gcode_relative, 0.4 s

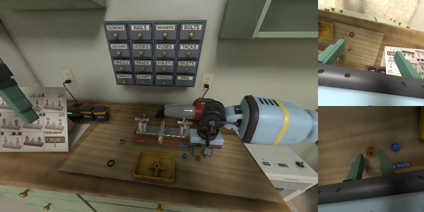R 476 -124 42, 0 0 -100, 0 100 0, 34. L 321 345 323, 0 0 -100, 0 100 0, 110. Base. Head 7 32. Camera 189 11 452, 84 11 -54, 12 -99 0

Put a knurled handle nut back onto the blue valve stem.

T1 G91 G1 X0.0 Y0.0 Z-15.0
